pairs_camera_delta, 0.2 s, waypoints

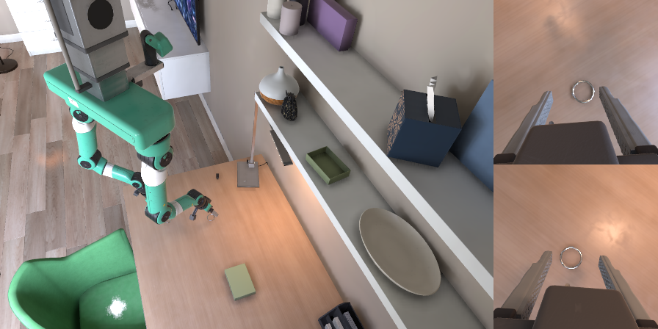R -188 244 1900, 22 38 90, 80 46 -39, 65. L -427 236 1895, 39 67 64, -12 72 -68, 65. Base. Camera 1624, 4 -69 -73

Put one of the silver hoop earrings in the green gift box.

R: position x=-1 y=+7 z=+16 grip=-3 | L: position x=+4 y=+17 z=+6 grip=-3 | base forward=+0 left=+0 turn_left=+0.0
